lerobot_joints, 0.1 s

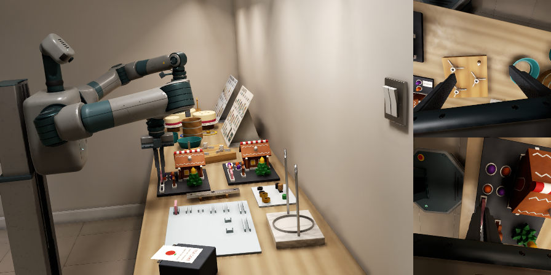R joints 101 12 -105 124 -89 73 23, 415 19 60, 0 0 -100, 100 -5 0, 6. L joints 115 65 -101 101 -78 99 -128, 553 451 226, 0 0 -100, -28 96 0, 128. Torso joints 609. Base. Camera 411 -1873 643, 10 97 -23, 99 -13 -8
{"right_j1.pos": 100.8, "right_j2.pos": 12.0, "right_j3.pos": -105.3, "right_j4.pos": 123.7, "right_j5.pos": -88.7, "right_j6.pos": 73.4, "right_j7.pos": 22.9, "right_grip.pos": 5, "left_j1.pos": 114.8, "left_j2.pos": 65.4, "left_j3.pos": -101.1, "left_j4.pos": 100.9, "left_j5.pos": -77.7, "left_j6.pos": 99.3, "left_j7.pos": -128.4, "left_grip.pos": 100, "t1.pos": 608.9, "forward.pos": 0.0, "left.pos": 0.0, "turn_left.pos": 0.0}

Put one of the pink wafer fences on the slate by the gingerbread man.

{"right_j1.pos": 99.5, "right_j2.pos": 11.7, "right_j3.pos": -106.2, "right_j4.pos": 123.6, "right_j5.pos": -90.4, "right_j6.pos": 73.0, "right_j7.pos": 23.4, "right_grip.pos": 4, "left_j1.pos": 114.8, "left_j2.pos": 65.4, "left_j3.pos": -101.1, "left_j4.pos": 100.9, "left_j5.pos": -77.7, "left_j6.pos": 99.3, "left_j7.pos": -128.4, "left_grip.pos": 100, "t1.pos": 608.9, "forward.pos": 0.0, "left.pos": 0.1, "turn_left.pos": 0.0}
